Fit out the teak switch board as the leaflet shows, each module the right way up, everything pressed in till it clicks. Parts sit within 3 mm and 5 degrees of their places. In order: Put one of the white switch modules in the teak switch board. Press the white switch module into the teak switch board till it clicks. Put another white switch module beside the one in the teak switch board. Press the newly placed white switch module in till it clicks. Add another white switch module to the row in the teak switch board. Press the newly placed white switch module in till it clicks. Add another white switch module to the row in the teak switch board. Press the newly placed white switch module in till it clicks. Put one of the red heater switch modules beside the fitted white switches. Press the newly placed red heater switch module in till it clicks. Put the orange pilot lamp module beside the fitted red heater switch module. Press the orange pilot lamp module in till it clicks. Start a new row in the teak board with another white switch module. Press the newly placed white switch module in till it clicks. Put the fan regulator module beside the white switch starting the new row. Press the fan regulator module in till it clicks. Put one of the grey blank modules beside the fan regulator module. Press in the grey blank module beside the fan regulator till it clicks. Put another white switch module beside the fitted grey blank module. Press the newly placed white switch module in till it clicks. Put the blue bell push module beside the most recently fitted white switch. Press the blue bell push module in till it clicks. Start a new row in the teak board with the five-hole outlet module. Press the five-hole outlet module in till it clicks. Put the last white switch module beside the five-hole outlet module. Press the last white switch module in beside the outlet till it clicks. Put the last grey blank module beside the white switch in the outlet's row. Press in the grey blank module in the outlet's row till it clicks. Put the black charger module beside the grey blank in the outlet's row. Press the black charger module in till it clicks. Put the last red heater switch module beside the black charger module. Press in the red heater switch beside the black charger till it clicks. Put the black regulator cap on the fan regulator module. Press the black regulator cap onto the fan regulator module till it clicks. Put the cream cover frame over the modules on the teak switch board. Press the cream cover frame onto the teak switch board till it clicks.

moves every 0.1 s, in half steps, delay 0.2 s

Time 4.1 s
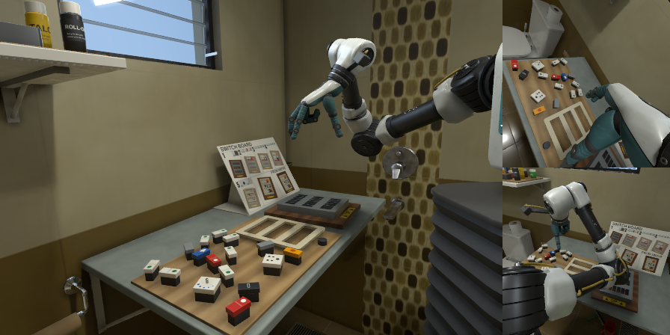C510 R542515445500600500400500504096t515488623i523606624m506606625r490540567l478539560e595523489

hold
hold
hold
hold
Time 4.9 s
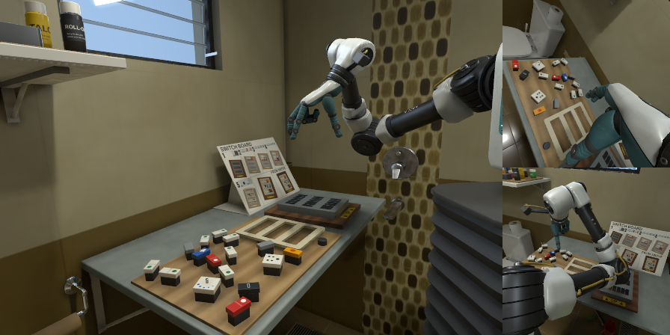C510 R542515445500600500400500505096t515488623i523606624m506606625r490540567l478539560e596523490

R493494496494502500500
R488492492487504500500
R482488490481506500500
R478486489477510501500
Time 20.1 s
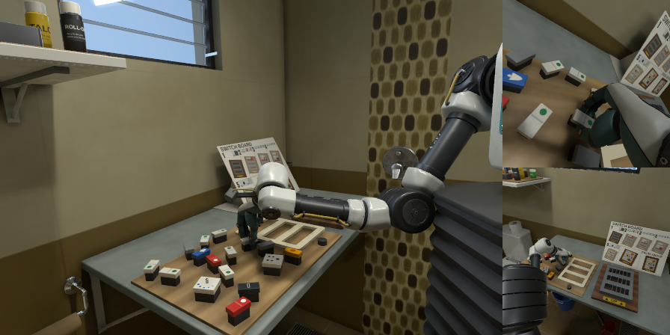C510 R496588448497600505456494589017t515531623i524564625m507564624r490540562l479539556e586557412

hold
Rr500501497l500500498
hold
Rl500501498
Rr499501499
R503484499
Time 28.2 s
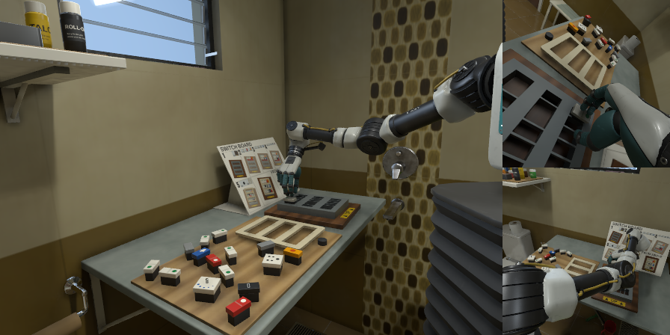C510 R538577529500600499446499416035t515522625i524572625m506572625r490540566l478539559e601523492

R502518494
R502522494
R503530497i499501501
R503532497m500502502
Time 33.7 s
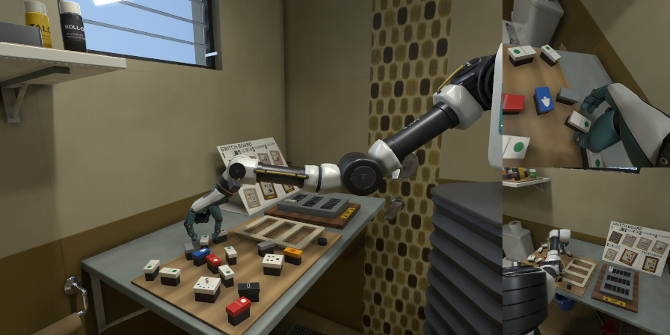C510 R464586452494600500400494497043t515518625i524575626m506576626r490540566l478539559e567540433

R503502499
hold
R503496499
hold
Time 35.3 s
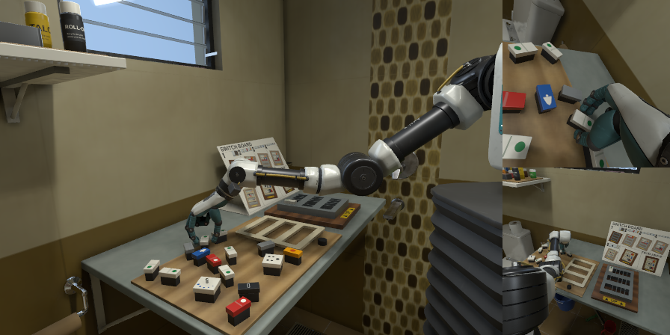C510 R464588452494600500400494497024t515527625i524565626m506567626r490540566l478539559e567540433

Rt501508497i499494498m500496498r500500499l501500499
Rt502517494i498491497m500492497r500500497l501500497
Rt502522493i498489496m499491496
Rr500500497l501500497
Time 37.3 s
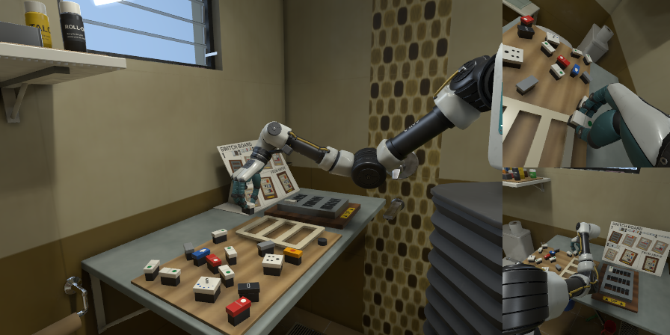C510 R500569477496600496428494431017t515529624i523562626m506562625r490542556l478542551e591541473

R592496561498448499500
R576496550498458499500
R557496537500468500500
R532496519500482500500
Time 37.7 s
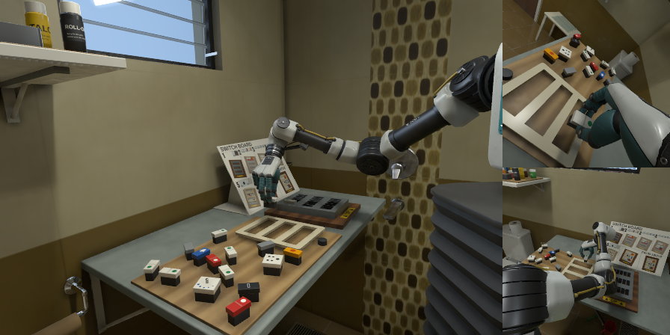C510 R518570490497600495457494410017t515529624i523562626m506562625r490542556l478542551e598535483

R515496507
hold
hold
hold
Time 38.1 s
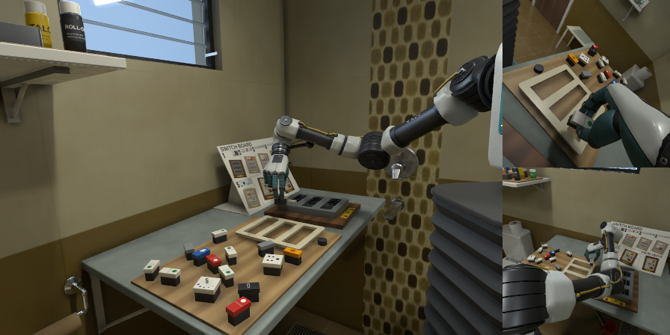C510 R523570493498600494467494406017t515529624i523562626m506562625r490542556l478542551e599533485

hold
R503498499
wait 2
R501496496
hold
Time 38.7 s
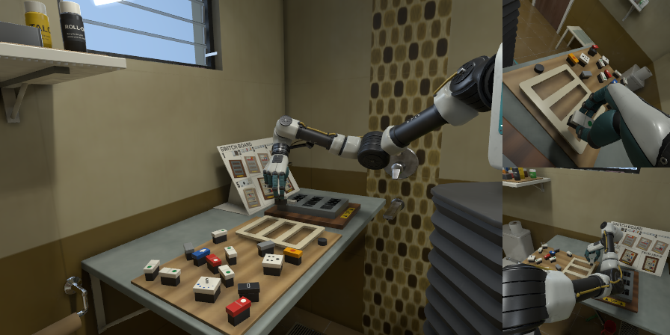C510 R523570494498600494467494406017t515529624i523562626m506562625r490542556l478542551e599533485

hold
B502499495
B509494481
B519488463
B526483449
R494504504 B529481442
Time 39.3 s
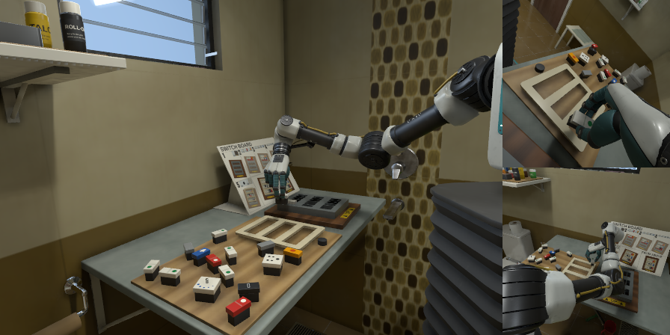C510 R526569498497600495464494407017t515529624i523562626m506562625r490542556l478542551e601533489

B528482443
B523486453
B515491470
hold
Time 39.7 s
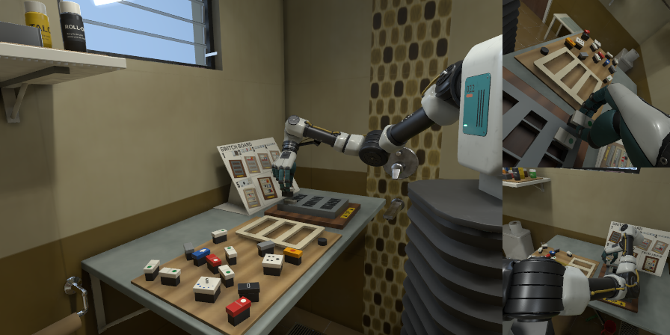C510 R533570522497600494451494413017t515529624i523562626m506562625r490542556l478542551e607533499

hold
hold
hold
hold
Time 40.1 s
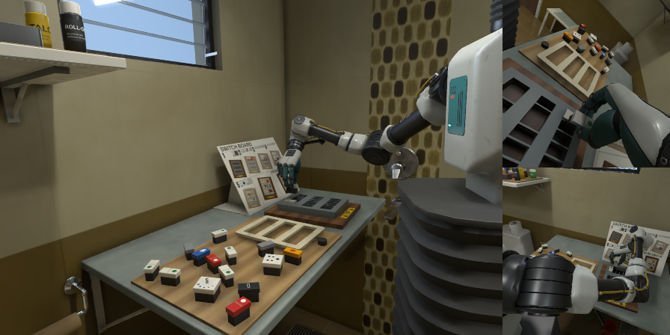C510 R538569528496600495446494416017t515529624i523562626m506562625r490542556l478542551e611533503

hold
hold
hold
hold
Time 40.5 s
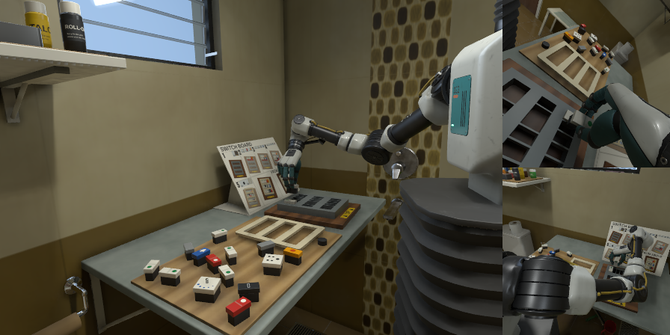C510 R538570529497600495446494416017t515529624i523562626m506562625r490542556l478542551e610533503

hold
hold
R503516499500504500500
R504534499501508498500
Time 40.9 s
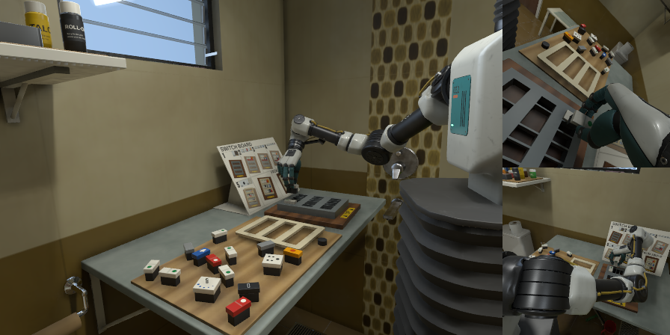C510 R538570528497600495446494416017t515529624i523562626m506562625r490542556l478542551e610533503

R505540497
R503530497500504500500
R503514497
hold
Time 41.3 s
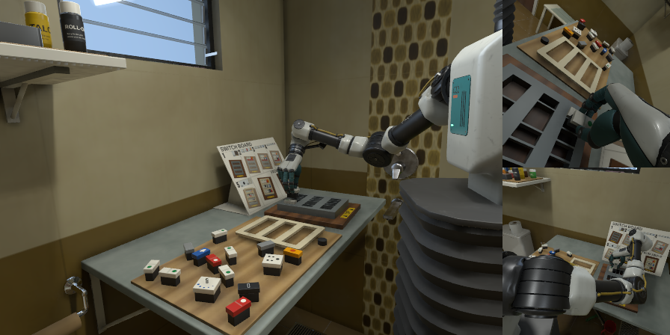C510 R538576529497600495443494418017t515529624i523562626m506562625r490542556l478542551e610536501

hold
hold
R501496498
R501498498501500498500
R501502498
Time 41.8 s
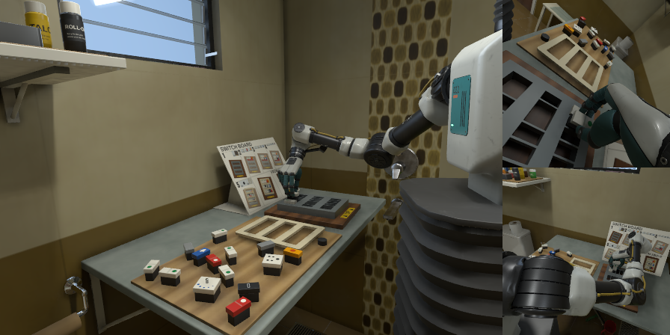C510 R538578529497600495443494418017t515529624i523562626m506562625r490542556l478542551e611536501

R501506496
R501510496
R501512496
hold
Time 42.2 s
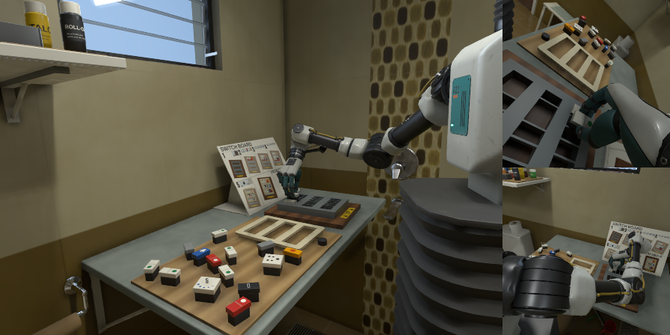C510 R538579529498600495443494418017t515529624i523562626m506562625r490542556l478542551e610536501

hold
hold
Rt501511497i499494498m500496498
R501498498t500499500i500499500m500499500
Rt500498500i500502500m500502500
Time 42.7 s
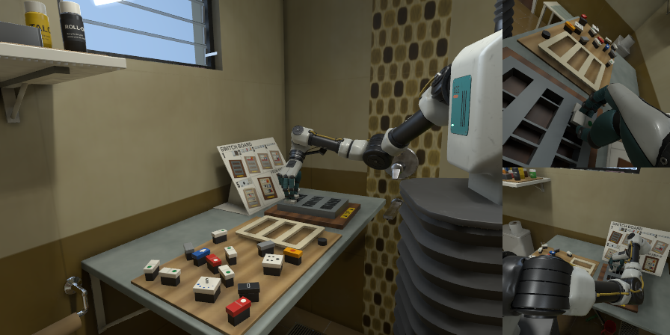C510 R538581529498600495443495418017t515529624i523562626m506562625r490542556l478542551e610537500

R501494496t500496500i500504500m500504500
R503478497t500493500i500511500m500509500r500499502l500499501
R504462499t500493500r500497503l501497503
R513464513504500499500t500497500i500505500r500499506l501498505
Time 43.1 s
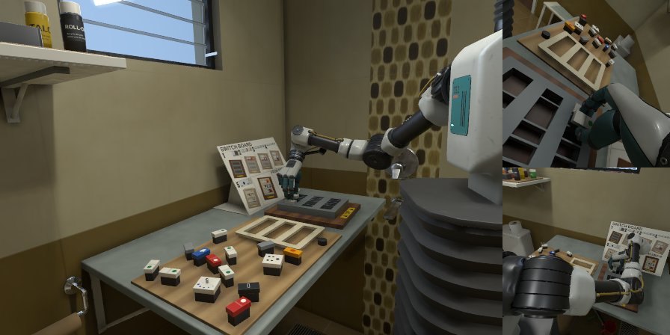C510 R538580529498600495443494418028t515524624i524567626m507568625r490542556l478541551e610536501

R521480526507500498500r500500504
R521494526508500496500r500500503l500500502
R514502515505500497500r500500502l500500502
R507510504r500500502
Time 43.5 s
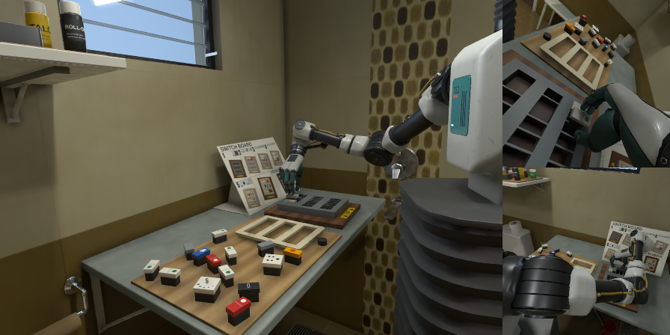C510 R541575532499600498443498418036t515521624i524573626m507572625r490540562l479539556e611534503

R504518499502500501500r500500502l500500502
R503522497r500500502
R503528499r500500502l500500502
R501528498
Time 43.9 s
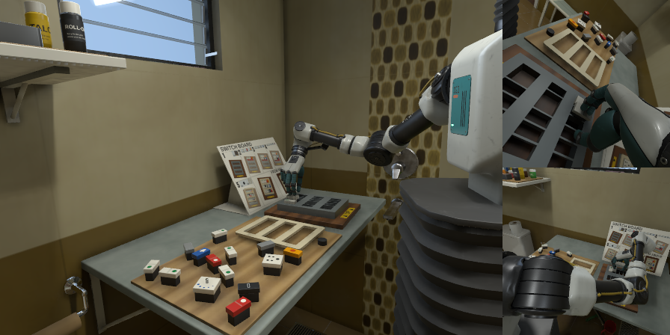C510 R542578534499600500443499418036t515521624i524572626m507572625r490540564l478539558e611534503

R501532498l501500501
R501532498
R503534499
hold
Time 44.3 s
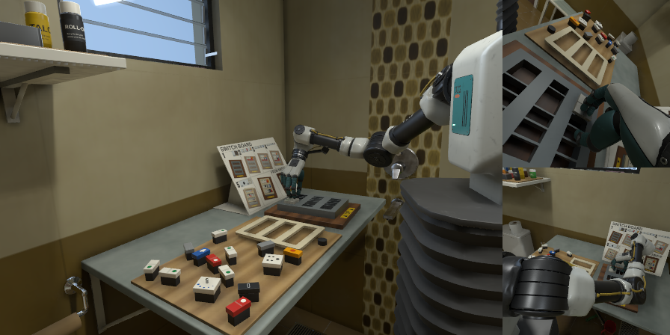C510 R542581534498600499443498418035t515521624i524571625m507571625r490540566l479539560e610535502

hold
Ri500503501
Ri500503502m499503502
Ri500503502
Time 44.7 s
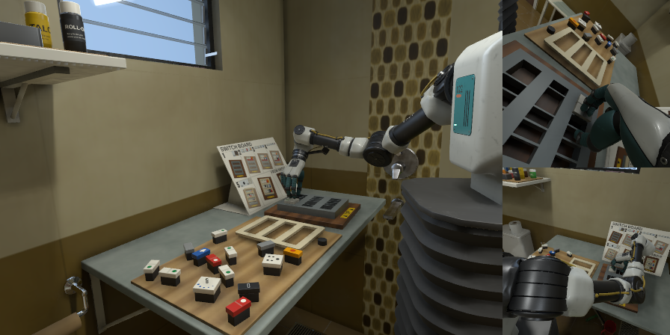C510 R542581534497600498443497418034t515521624i524570624m506571624r490540566l479539560e609535502

R502520501i500504502
R502498501m500504502
R499470496i501504502
R492434485505502497500
R477424461502506501500i500499500m500499500
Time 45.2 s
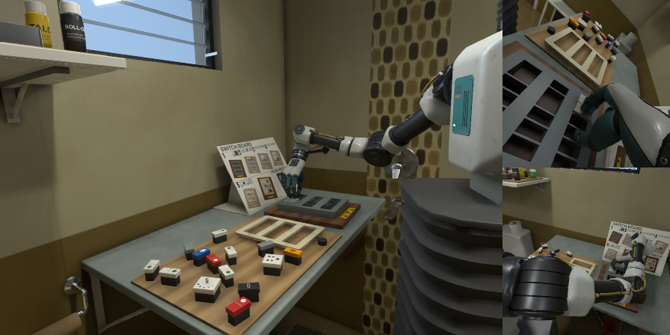C510 R542580534499600498443498418038t515521624i524574626m506574626r490540566l479539560e611535502

R461450433499510502500i500498499m500498499
R447482409497514501500i500498499
R437494404497516503500
R444496414497514503500
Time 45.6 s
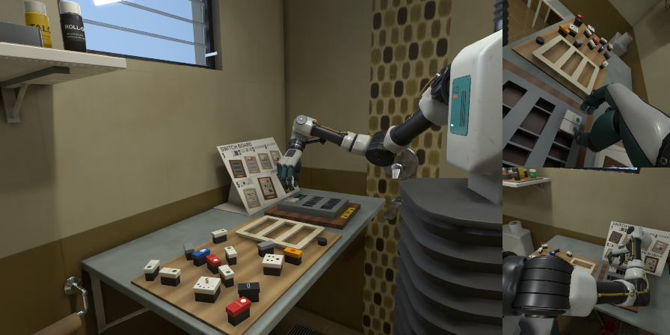C510 R536570525498600499439498421036t515521624i524573626m506573626r490540566l479539560e613534503

R455498433497510503500
R472498455497506501500
R488496477497504501500
hold
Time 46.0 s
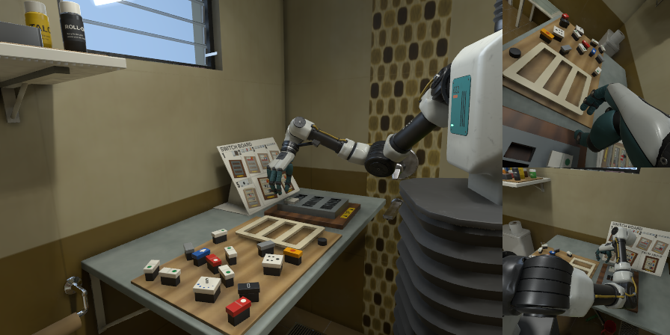C510 R526570510497600497432496427036t515521624i524572626m506573625r490540566l479539560e610542496

hold
hold
B500501501
B503505508
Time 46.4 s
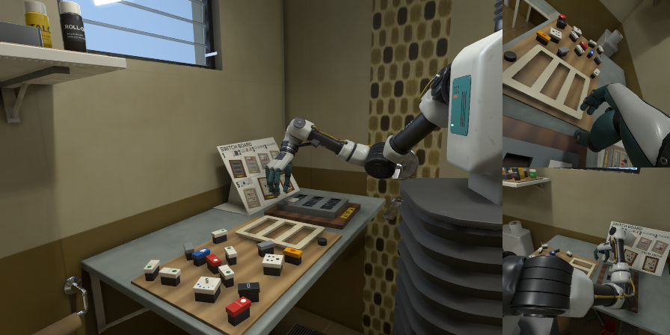C510 R525570509496600496431495427036t515521624i524572626m506573625r490540566l479539560e609543495

B509514521
B515524536
B520534550
B525541561
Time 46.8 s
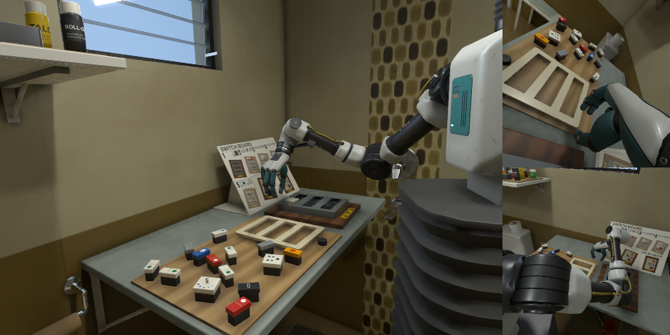C510 R518569502496600496434494425036t515521624i524572626m506573625r490540566l479539560e604543492

B527547569
B528549572
B528549573
B527547570
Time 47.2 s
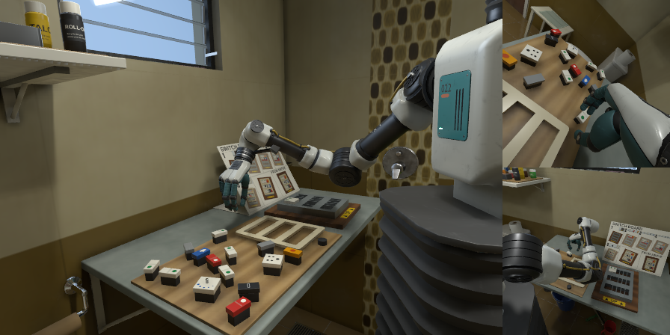C510 R479570460498600496452495413036t515521624i524572626m506573625r490540566l479539560e564544467

B524542563
B520535552
B516527540
B511517525
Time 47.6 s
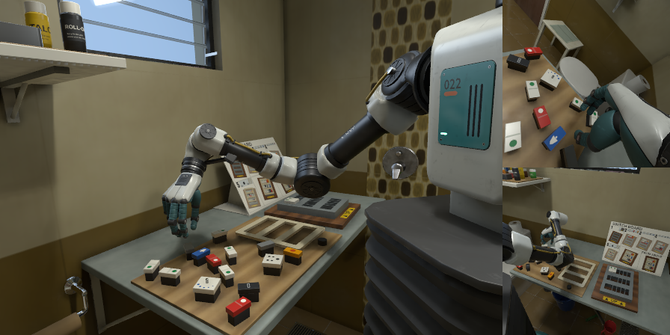C510 R454570417499600495469495405036t515521624i524572626m506573625r490540566l479539560e537543442

B505507511
hold
hold
hold
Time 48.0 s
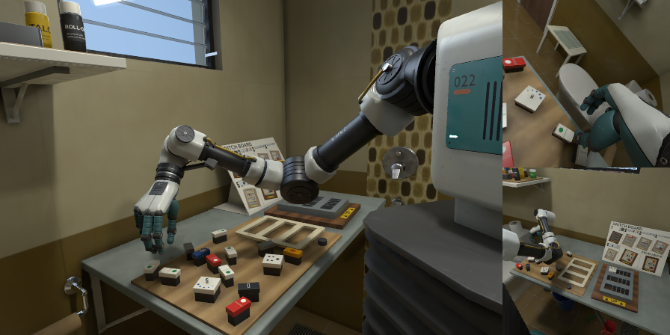C510 R449570406499600495473495404036t515521624i524572626m506573625r490540566l479539560e530543434

hold
hold
hold
hold
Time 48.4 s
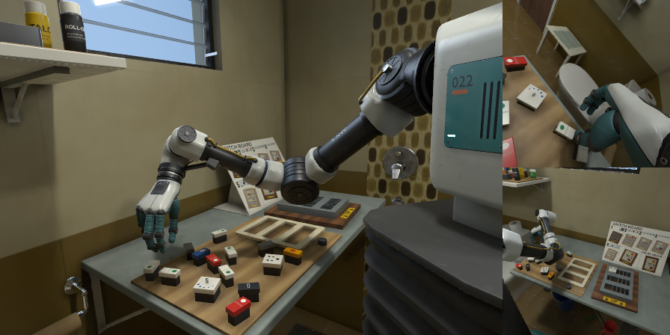C510 R449570407499600495473495404036t515521624i524572626m506573625r490540566l479539560e530543434

hold
R505518504500502500500t500496500i500504500m500504500
R506538508500504500500
R506550508500504500500
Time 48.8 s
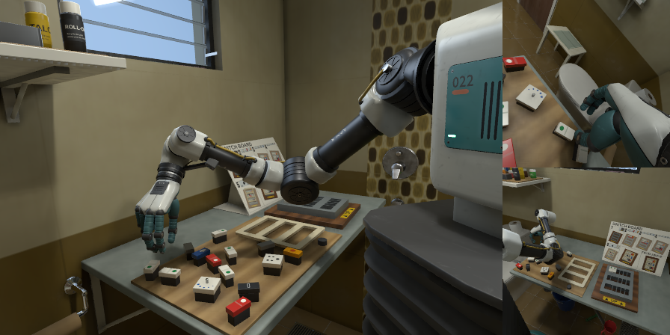C510 R449571407498600495473495404038t515520624i524573626m506574625r490540566l479539560e530544434

R504544508
R503540503
R502534501502502501500
R503528499
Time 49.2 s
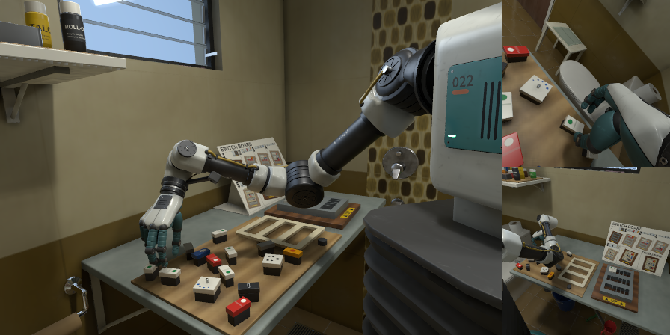C510 R450581409499600495471495404043t515518624i524576626m506576626r490540566l479539560e533546433

R503524497
R503518499
R503514499
R503508499
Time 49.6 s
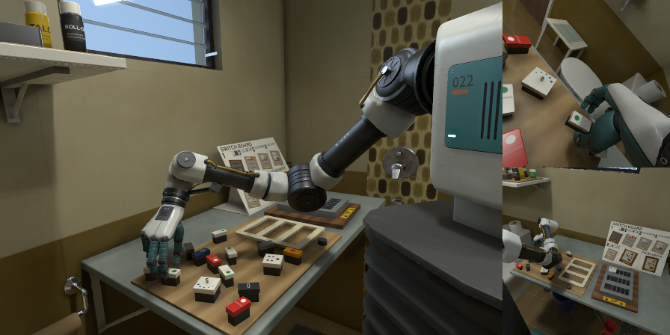C510 R450586409498600496470495405043t515518624i524576626m506576626r490540566l479539560e534548432

hold
hold
hold
Rt500512500i500487500m500488500
hold
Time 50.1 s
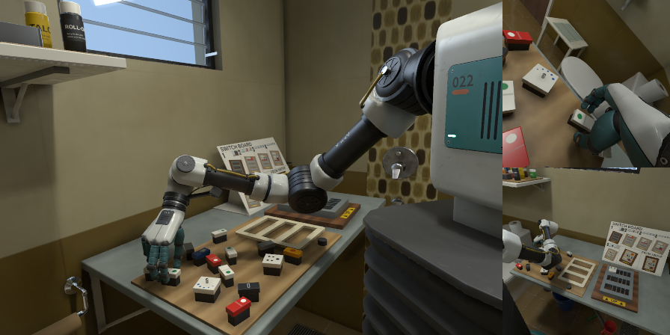C510 R450588409498600496470495405043t515518624i524576626m506576626r490540566l479539560e534548431

Rt500512500i500487499m500487499
Rt500505500m500494499
Rt500499500i499499500m500499500
Rt501508498i499497499m500497499r500500499l500500499
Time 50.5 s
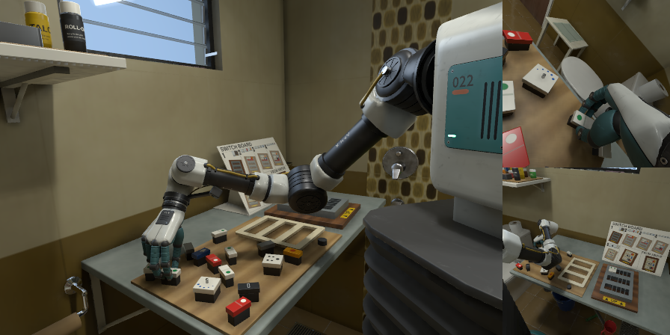C510 R450588409498600496470495405020t515528625i524563625m506564626r490540566l479539560e534548431

Rt502517495i498493498m500494497r500500497l500500497
Rt502521493i498490497m500491496
Rr500500497l501500497
Rt502520493i499488496m499490496r500500497
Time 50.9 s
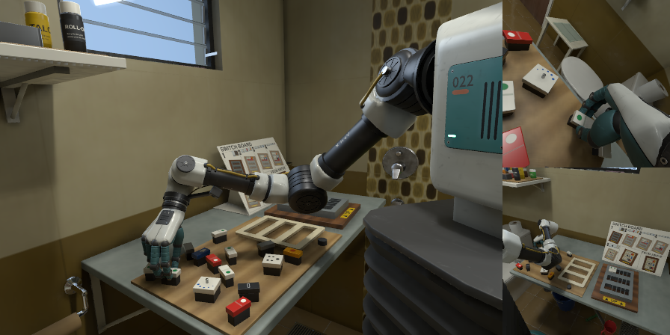C510 R450588409498600496470495405018t515530624i523563625m506563625r490540563l479539557e534548431

Rr500500497l501501498
Rr500500497l500500498
hold
Rr500501497l500500498
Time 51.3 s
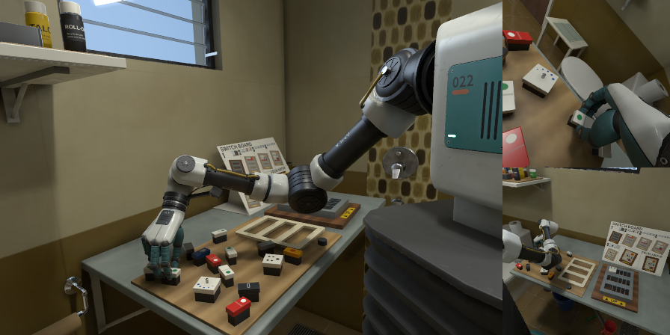C510 R450588409498600496470495405017t515530624i524562625m506563625r490540560l479540554e534548431

hold
hold
R503484499r499501499l500501499
R503460499
R502432501
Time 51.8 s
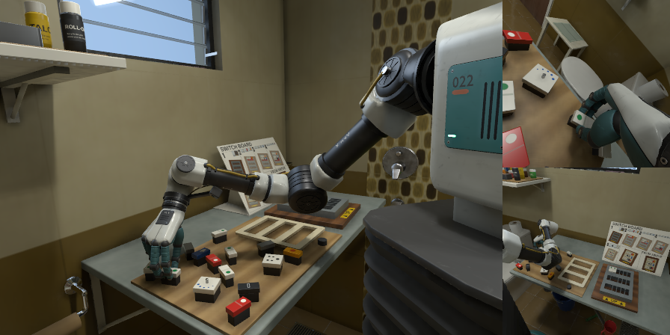C510 R450588409498600496470495405017t515530624i524562625m506563625r491541557l479540552e534548431

R501408503500504500500r500501499l500501499
R501416515501518496500
R503442537502538494500
R504476554502554492500
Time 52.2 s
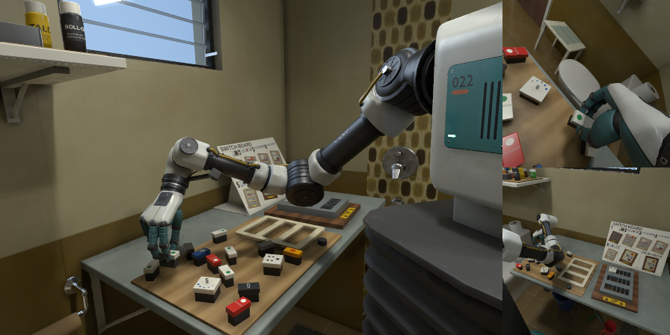C510 R450572410499600496466496406017t515530624i524562625m506563625r490542556l478541551e533543437

R505490563503562490500
R502496564503564490500
R503496562505564491500
R503496562505564491500
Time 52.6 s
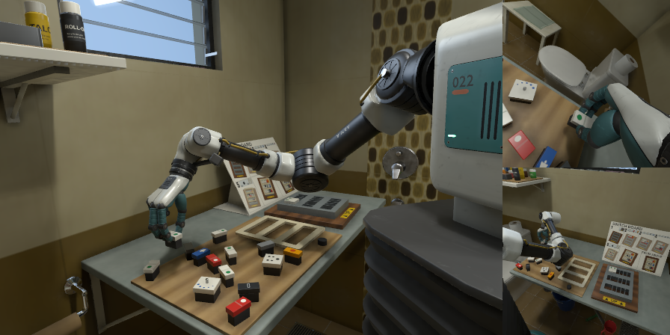C510 R450569421503600498436500423017t515530624i524562625m506563625r490542556l478541551e539539445

R503496562504566493500
R505498563504566493500
R506498561506564496500
R506496561506564496500
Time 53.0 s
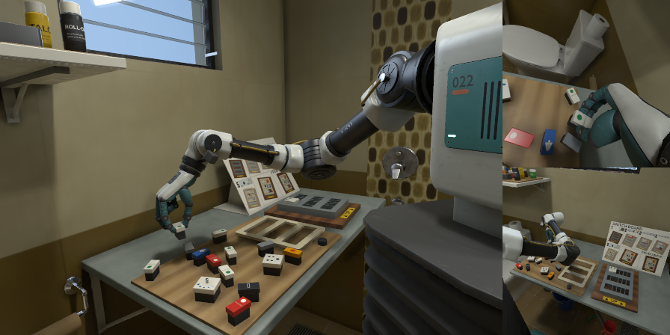C510 R451570435509600498407507464017t515530624i524562625m506563625r490542556l478541551e547532455

R506496561506564496500
R506496561506566496500
R505498563505566497500
R506498561505566497500
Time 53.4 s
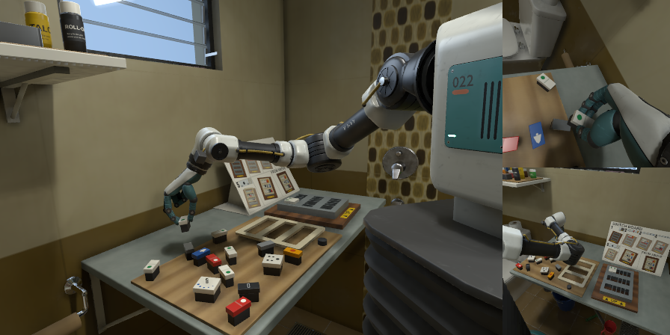C510 R452569448511599497401511508017t515530624i524562625m506563625r490542556l478541551e551529458

R507498561505566497500
R507496561506566500500
R507496561508566501500
R509496562508566501500t501520493r500501500
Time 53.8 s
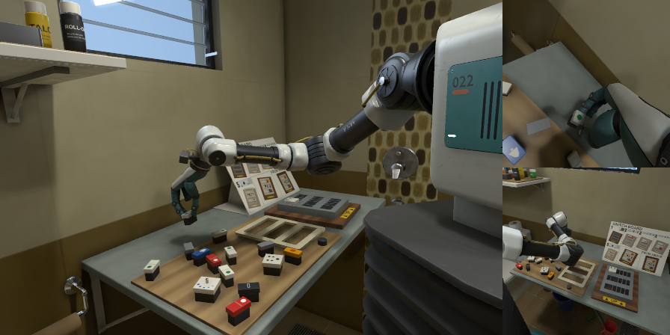C510 R453570459510599495412511546017t515530624i524562625m506563625r490542556l478541551e550531457

R509498562506566500500
R509498562508566501500
R509498562508564502500
R512498561510564503500
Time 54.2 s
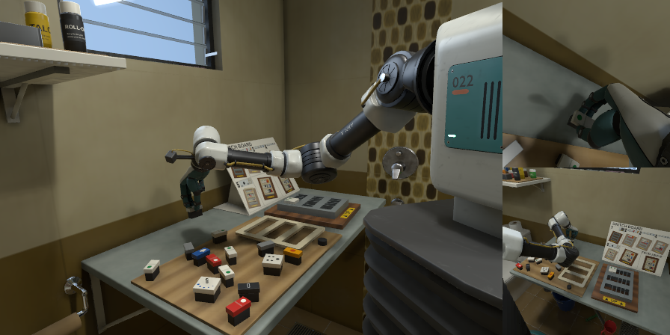C510 R454569474507600496447507584017t514530624i524562625m506563625r490543556l478541551e544537450

R513496563511566504500
R512496561511564504500
R511496563511564504500
R512498554510558503500
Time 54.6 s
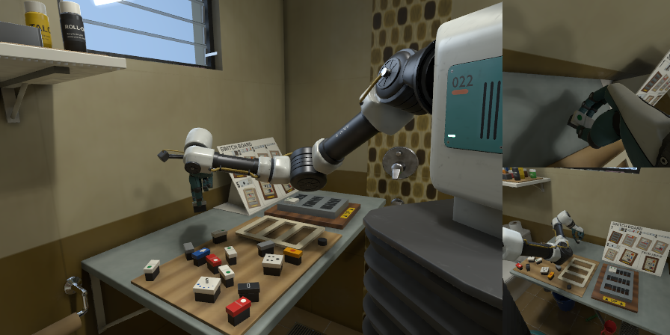C510 R456569485503600500483501599017t514530624i524562625m506563625r490543556l478541551e538538445

R509498543508546502500
R507496525506528502500
R503496509
R504496501502504501500
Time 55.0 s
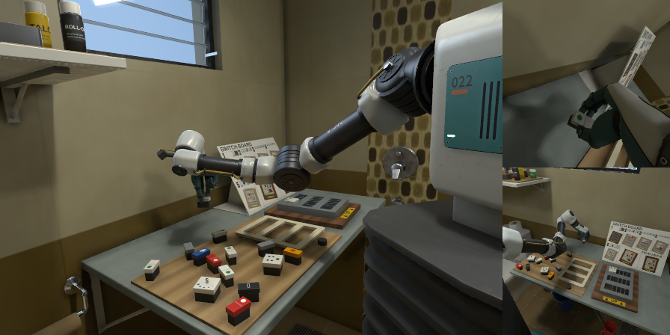C510 R457570497502600504521495598017t514530624i524562625m506563625r490543556l478541551e525535438

hold
hold
B500500499
B496500491
B489501476
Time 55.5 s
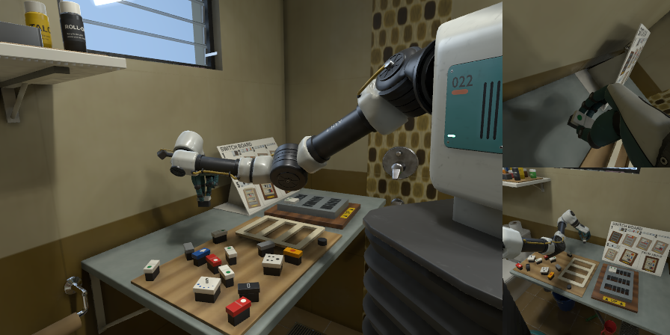C510 R457570497502600505522495597017t514530624i524562625m506563625r490543556l478541551e525535438

B482501459
R513492500499500502500 B476502444
B472502436
B470503432
